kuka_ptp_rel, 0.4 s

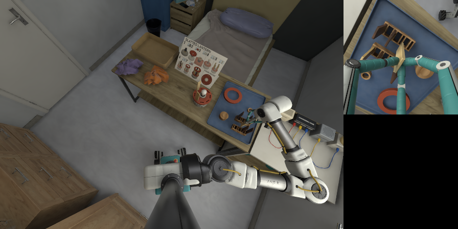R joints 97 112 -86 130 90 -96 -40, 295 -577 981, 4 -5 -100, 53 84 -2, 1, tips 0 -9 198, 4 4 197, -4 4 197. Torso joints 341. Base. Camera 66 -18 1840, 36 -3 -93, -10 -100 -1

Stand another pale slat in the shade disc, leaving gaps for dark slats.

PTP_REL {A1 -1.08, A2 -5.37, A3 9.81, A4 3.98, A5 -3.81, A6 -2.53, A7 -4.35}
GRIP(29.9)
SET_index({index_x 2.2, index_y -1.1, index_z 0.5})
SET_middle({middle_x -1.0, middle_y -1.2, middle_z 0.0})
SET_torso({t1 -9.4})
